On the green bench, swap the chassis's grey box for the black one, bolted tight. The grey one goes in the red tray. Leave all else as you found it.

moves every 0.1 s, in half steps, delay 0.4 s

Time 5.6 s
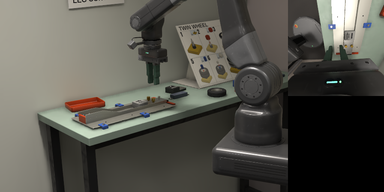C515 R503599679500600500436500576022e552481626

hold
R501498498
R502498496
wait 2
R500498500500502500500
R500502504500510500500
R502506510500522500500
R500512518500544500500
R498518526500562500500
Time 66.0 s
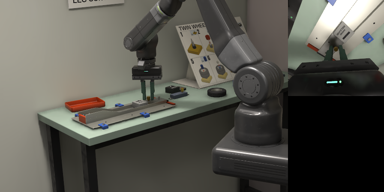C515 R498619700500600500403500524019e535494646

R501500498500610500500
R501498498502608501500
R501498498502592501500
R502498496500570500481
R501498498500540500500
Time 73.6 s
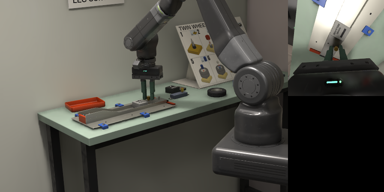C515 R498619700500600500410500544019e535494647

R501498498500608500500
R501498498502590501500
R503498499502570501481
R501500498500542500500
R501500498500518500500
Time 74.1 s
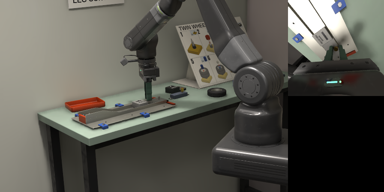C515 R498619700500600499493501600019e535495647

R501498498500506500500
hold
hold
hold
hold
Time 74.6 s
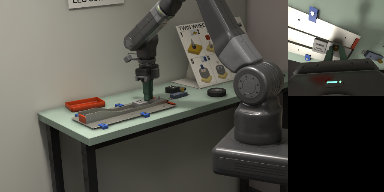C515 R498619700500600500546500589019e535495647

hold
R501498498500454500500
R501498498500406500500
R501498498500390500500
R501498498500390500500
R501498498500390500500
R501498498500390500500
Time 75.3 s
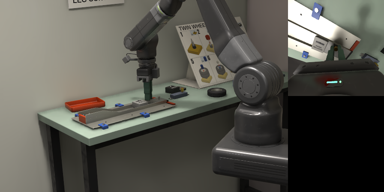C515 R498619700500600500525500597011e535495647

R501498498500390500500
R501498498500388500500
R501498498500388500500
R501498498500390500500
R501498498500390500500
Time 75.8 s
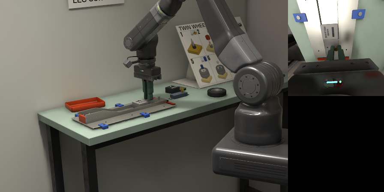C515 R498619700500600500429500570011e535495647

R501498498500390500500
R501498498500390500500
R501498498500390500500
R501498498500388500500
R501498498500388500500
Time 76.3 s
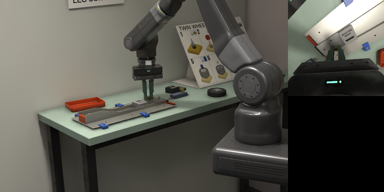C515 R498619700500600500404500474011e535494647

R501498498500390500500
R501498498500390500500
R501498498500390500500
R501498498500390500500
R501498498500388500500
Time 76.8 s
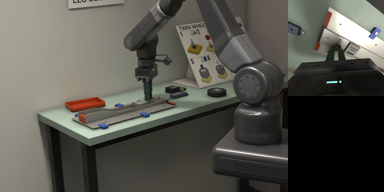C515 R498619700500600500474500403011e535494647

R501498498500388500500
R501498498500390500500
R501498498500390500500
R501498498500390500500
R501498498500392500500
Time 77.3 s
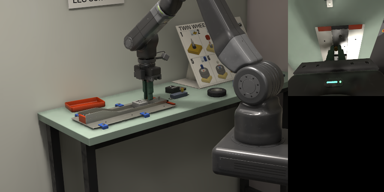C515 R498619700500600500571500429011e535494647

R501498498500408500500
R501498498500430500510
R501498498500458500508
R501498498500482500500
hold
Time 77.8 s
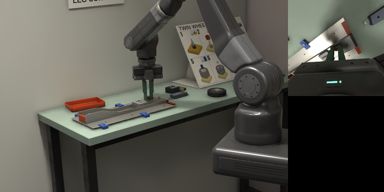C515 R498619700500600500597500523011e535494647

hold
R503498499500500500500
hold
hold
hold
R501498498500546500500
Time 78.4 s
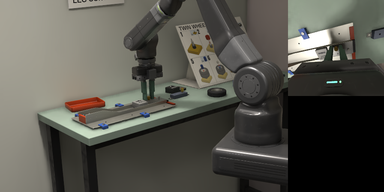C515 R498619700500600500588500548019e535494647

R501498498500592500500
R501500498500610500500
R501500498500610500500
R501498498500610500500
R501498498500610500500
R501498498500612500500
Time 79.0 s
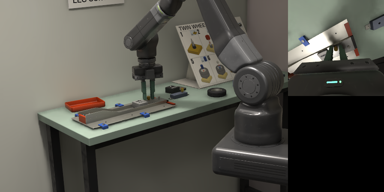C515 R498619700500600499599500516019e535494647

R501498498500612500500
R501498498500610500500
R501500498500610500500
R501500498500610500500
R501498498500610500500
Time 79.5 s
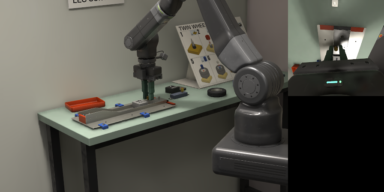C515 R498619700499600500564500423019e535494647

R501498498500612500500
R501498498500612500500
R503498499500610500500
R503498499500610500500
R501498498500610500500
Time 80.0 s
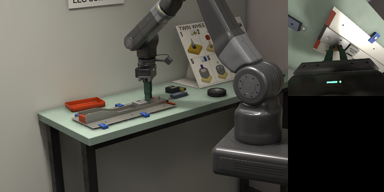C515 R498619700500600500466500406019e535494646

R501500498500610500500
R501500498500610500500
R501498498500612500500
R501498498500612500500
R502498496500610500500
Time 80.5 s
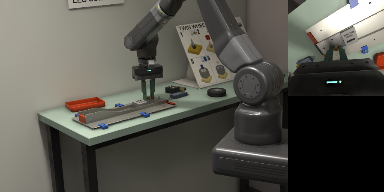C515 R498619700500600500401500483019e535494646

R502498496500610500500
R501498498502610501500
R501500498502610501500
R501500498500608500500
R501498498500592500500
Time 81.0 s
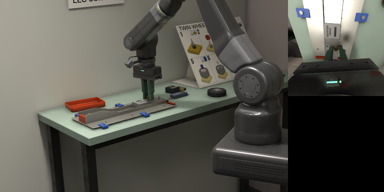C515 R498619700501600500428501570019e535494647

R501498498500570500481
R501498498500542500500
R503498499500518500500
hold
hold
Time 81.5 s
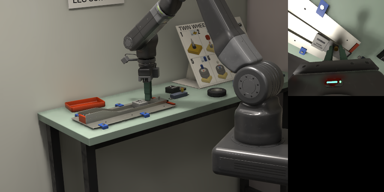C515 R498619700500600500528500596019e535494647

hold
hold
hold
R501498498500454500500
R501498498500408500500
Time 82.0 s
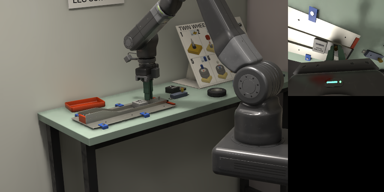C515 R498619700500600499546500589012e535494647

R501498498500392500500
R501498498500390500500
R501498498500390500500
R501498498500390500500
R499498497500388500500
R500498496500388500500
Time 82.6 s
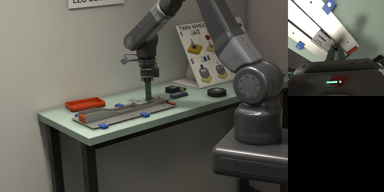C515 R498619700501600500494500600011e535494647

R502498496500390500500
R502498496500390500500
R502498496500390500500
R502498496500390500500
R502498496500388500500
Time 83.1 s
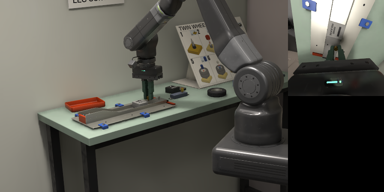C515 R498619700501600500411500545011e535494646

R502498496500388500500
R502498496498390499500
R502498496498390499500
R502498496500390500500
R504498497500390500500
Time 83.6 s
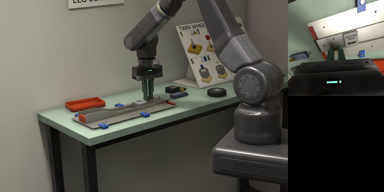C515 R498619700500600501416500445011e535494646

R504498497500390500500
R504498497500388500500
R504498497500388500500
R504498497500390500500
R503498499500390500500
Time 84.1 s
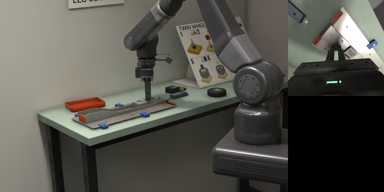C515 R497619700499600500505500400011e535494646

R503498499500390500500
R503498499500390500500
R503498499500392500500
R503498499500408500500
R501498498500430500510
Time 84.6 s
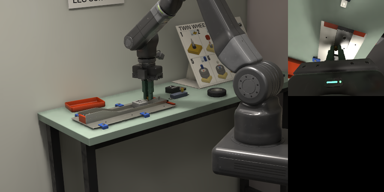C515 R498619700499600500589500454011e535494646

R501498498500458500508
R501498498500482500500
hold
hold
hold
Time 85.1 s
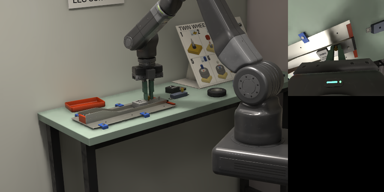C515 R498619700500600499591500541011e535494647

hold
hold
R501500498500546500500
R501500498500592500500
R501498498500608500500
R503498499500610500500
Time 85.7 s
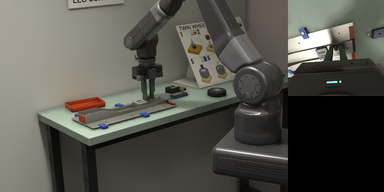C515 R498619700500600499588500548019e535494647

R503498499501612498500
R501498498501612498500
R501498498502610501500
R501500498502610501500
R501498498500610500500
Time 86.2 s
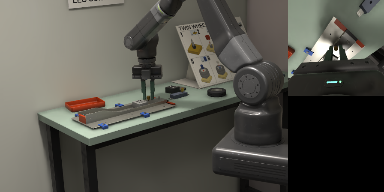C515 R498619700500600499597500475019e535494647

R500498500500610500500
R501498498500610500500
R501500498500612500500
R501500498500612500500
R501498498500610500500
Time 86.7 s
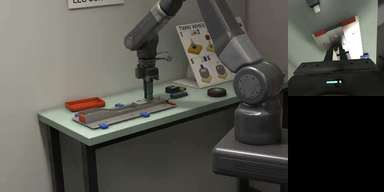C515 R498619700500600500527500404019e535494646

R501498498500610500500
R501498498500610500500
R501498498500610500500
R501498498502612501500
R501500498502612501500
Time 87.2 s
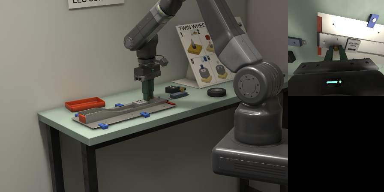C515 R498619700500600500430500428019e535494646

R503500499500610500500
R503498499500610500500
R501498498500610500500
R501498498500610500500
R501498498500610500500
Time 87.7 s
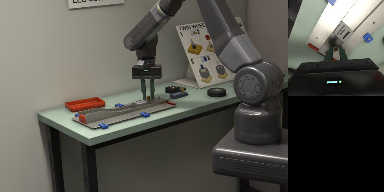C515 R498619700500600501403500525019e535494646

R501498498502612501500
R501498498502608501500
R501498498500590500500
R501500498500570500481
R501500498500542500500
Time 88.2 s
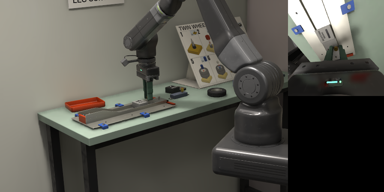C515 R498619700501600499472501596019e535494647

R501498498500518500500
hold
hold
hold
hold
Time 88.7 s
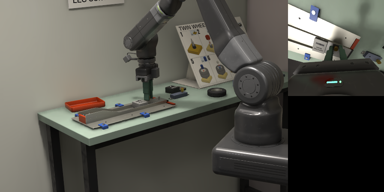C515 R498619700500600500544500590019e535494647

hold
R501498498500454500500
R501498498500408500500
R501498498500392500500
R501498498500390500500
R501498498500390500500
R501498498499390502500
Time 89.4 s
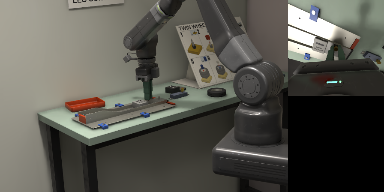C515 R498619700501600499534500594011e535494647

R501498498499388502500
R501498498500388500500
R501498498500390500500
R501498498500390500500
R501498498500390500500
